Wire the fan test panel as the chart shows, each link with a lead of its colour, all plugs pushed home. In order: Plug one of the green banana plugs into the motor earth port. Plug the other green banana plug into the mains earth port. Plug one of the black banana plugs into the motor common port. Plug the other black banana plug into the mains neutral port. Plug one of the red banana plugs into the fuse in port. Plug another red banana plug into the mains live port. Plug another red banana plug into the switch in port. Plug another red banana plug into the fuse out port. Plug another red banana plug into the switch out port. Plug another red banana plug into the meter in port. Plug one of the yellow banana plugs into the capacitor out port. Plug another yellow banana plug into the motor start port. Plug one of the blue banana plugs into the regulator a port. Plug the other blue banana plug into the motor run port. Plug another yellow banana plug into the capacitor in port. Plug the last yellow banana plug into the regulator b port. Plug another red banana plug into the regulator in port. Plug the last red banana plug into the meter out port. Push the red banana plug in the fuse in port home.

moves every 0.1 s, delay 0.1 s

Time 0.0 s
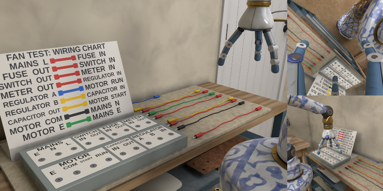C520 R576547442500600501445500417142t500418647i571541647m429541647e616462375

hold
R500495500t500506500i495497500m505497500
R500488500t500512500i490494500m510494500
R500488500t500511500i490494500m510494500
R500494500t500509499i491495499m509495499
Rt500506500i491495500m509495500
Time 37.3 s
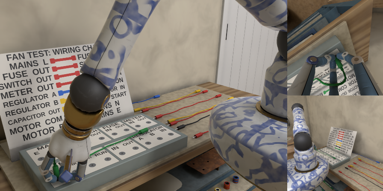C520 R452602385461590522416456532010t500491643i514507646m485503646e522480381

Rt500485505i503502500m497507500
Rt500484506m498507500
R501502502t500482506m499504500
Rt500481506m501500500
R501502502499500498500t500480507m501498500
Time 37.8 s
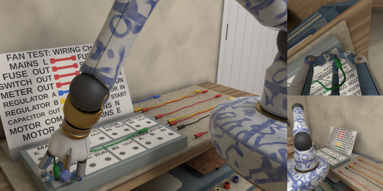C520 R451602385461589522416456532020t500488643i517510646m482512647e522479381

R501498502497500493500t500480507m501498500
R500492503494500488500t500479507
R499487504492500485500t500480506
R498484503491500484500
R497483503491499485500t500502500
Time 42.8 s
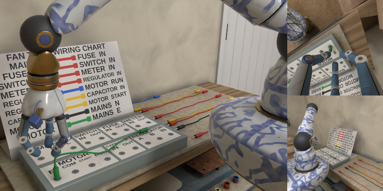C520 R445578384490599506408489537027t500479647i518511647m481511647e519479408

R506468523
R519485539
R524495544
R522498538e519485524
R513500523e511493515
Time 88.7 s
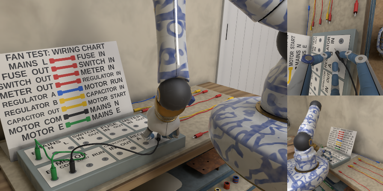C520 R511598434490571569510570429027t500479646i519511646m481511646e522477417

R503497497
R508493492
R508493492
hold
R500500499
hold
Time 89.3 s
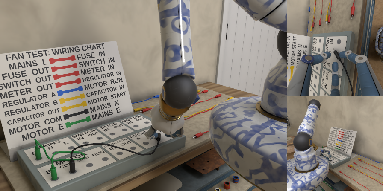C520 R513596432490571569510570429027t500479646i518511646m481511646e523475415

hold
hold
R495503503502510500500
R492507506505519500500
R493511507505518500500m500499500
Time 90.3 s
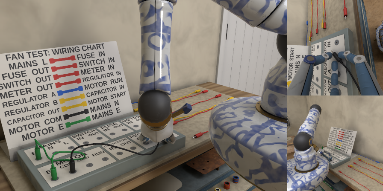C520 R511602435507567574494575434018t500484646i516507646m484507646e517484415

R500502501i496500500m505500500
Rt500503499i495500499m505500499
Rt500504498i494499498m506500498
Ri494499498m506500498
hold
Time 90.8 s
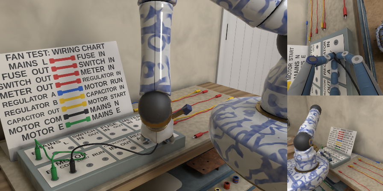C520 R511602435507567574494575434009t500489645i512505646m487504646e517484415

R500494499499498500500
R499483497499494501500
R493479487499487501500
R485482473499480501500
R479489464500476501500
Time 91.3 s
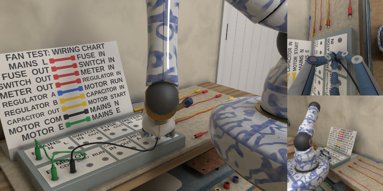C520 R508595429493568573505573432009t500490645i512505646m488505646e521477412

R478493461502474502500
R478497461504474502500
R478500461505474502500e493510473
R480505465506477503500e490516474
R485510473507480503500e488522475
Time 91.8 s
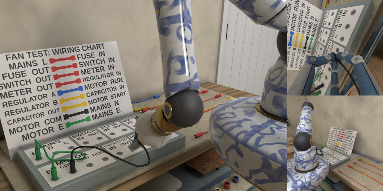C520 R496594409459562567530578446008t500490645i512505646m488505646e519480398

R491514483506486502500
R497516493503493501500
R500512499
R500505501500499500500
hold
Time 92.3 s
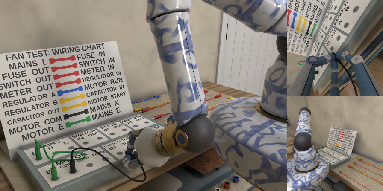C520 R493600405450558565536582455008t500490645i512505646m488505646e514488392

hold
R500500500
R499504501500500501500i496500499m503500499
R499508501t500499501i497501499
R499508501m502501499
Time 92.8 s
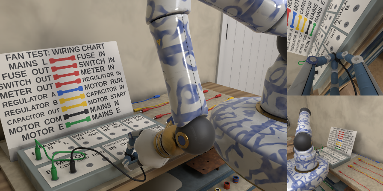C520 R493602405449557564535582455009t500490645i513505646m487505646e514490391

R500506501t500499501i498501499
R500505501t500497502i499501501m501502501
R499505501m502502501
R499505501i498502501m502502501
R500505500
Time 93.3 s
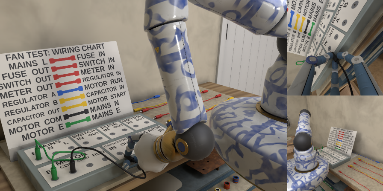C520 R493604405449557565535582455013t500485647i513507647m488507647e513492391

R500505501
R500505501t500503499
R499505501t500505498i500499499
Rt500506498
Rt500508498
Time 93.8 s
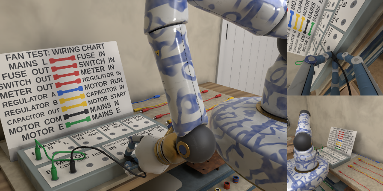C520 R493604405449556565534583456014t500481648i511507647m489507647e512493390

Rt500509497
Rt500506498i498499500m502498500
R499503501t500504498i496498500m504497500
R499500501i496497500m504497500
R499493500t500507497i497498498m504498498
R500485500t500510496i493495495m508495495
R501480499t500511496i491494494m510494493
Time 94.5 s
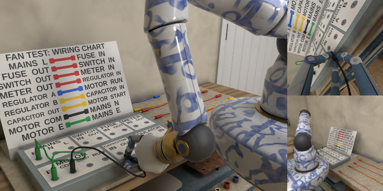C520 R493602405449557565535582455010t500484647i510506647m491506647e514490391

R501480499i490494494m510493494
R500488500t500510496i489494494m510493494
R501496500t500511494i489493493m511493493
Rt500512494i488493493m512492492
Rt500513494i487492492m513492492
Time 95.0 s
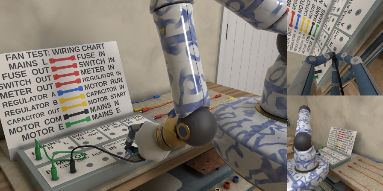C520 R493596405449557564535582455007t500485647i509506646m492506646e516484392

R500497500t500514493i486491491m514491490
R499486501498500498500i485491490m515490490
R498472502496500496500t500515492i484490489m516490489
R493458506494499493500t500516492i483490489m517489489
R488450510492499490500t500517491i482489488m518489487
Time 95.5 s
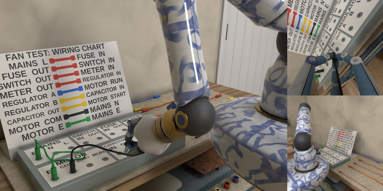C520 R493589405451561562539579452007t500486647i508506646m492506646e525471398

R483446514491499488500
R480446515490498488500
R473449511490498489500
R466453505490497489500
R458462496489497489500
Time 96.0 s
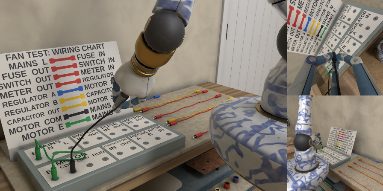C520 R482562411464579549554561442007t500486647i508506646m492506646e552451409

R453471489489497489500e484510519
R450481482490497489500e467521519
R448488477490497489500
R447495474490496490500
R447501475489496490500
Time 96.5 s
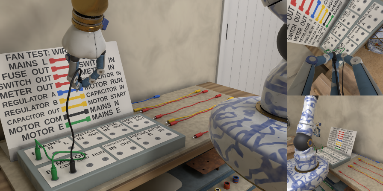C520 R458550402479593531567537435007t500486647i508506646m492506646e535463417

R450511484489497490500
R455523496490497491500
R472534514490497491500
R490541529489497491500
R503545538489497491500
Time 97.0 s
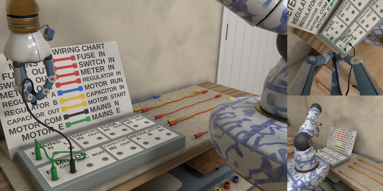C520 R438560400497599512575510435007t500486647i508506646m492506646e516487419

R507546537489497491500
R506547529489497491500
R504547522490497492500
R502542512492498494500
R501533505494499496500
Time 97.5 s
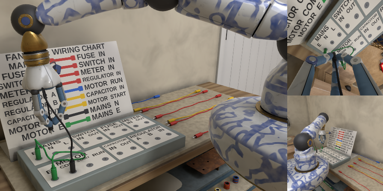C520 R440584415513599493578486439007t500486647i508506646m492506646e511507429

R500523500497499498500
R500516500
R500508500
R500503500
hold
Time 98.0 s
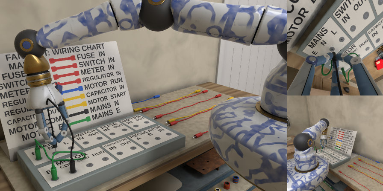C520 R441594415516598489578481441007t500486647i508506646m492506646e510513429

hold
R500500501504500503500
R501501502508500506500
R501501502506500505500
R501502501
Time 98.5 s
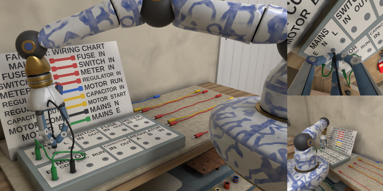C520 R441594416510599495579489440007t500486647i508506646m492506646e511508430

R500504500
R500506500
R500506500
R500506500
hold
